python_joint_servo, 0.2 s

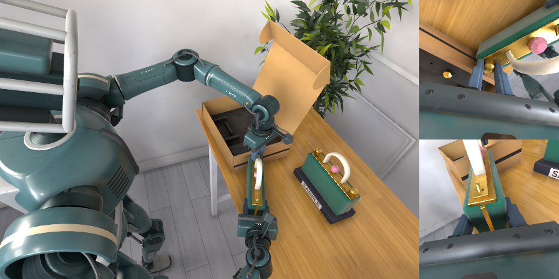R joints 43 48 -66 96 -51 28 -77, 493 -68 52, 30 90 -30, 95 -32 0, 52. L joints 96 18 -101 73 -81 83 -7, 542 73 120, 0 -1 -100, -88 -48 0, 21. Torso joints 486. Base. Camera 285 -415 777, 12 67 -73, 98 -21 -2
right.servo_j([0.755, 0.839, -1.156, 1.675, -0.886, 0.484, -1.343])
right.gripper.move(0.052)
left.servo_j([1.682, 0.311, -1.765, 1.273, -1.419, 1.440, -0.126])
left.gripper.move(0.021)
torso.move(0.486)
base.move(0.000, 0.000, 0.000)

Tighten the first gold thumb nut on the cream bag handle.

right.servo_j([0.749, 0.838, -1.156, 1.673, -0.886, 0.482, -1.347])
right.gripper.move(0.042)
left.servo_j([1.670, 0.312, -1.743, 1.273, -1.444, 1.458, -0.614])
left.gripper.move(0.000)
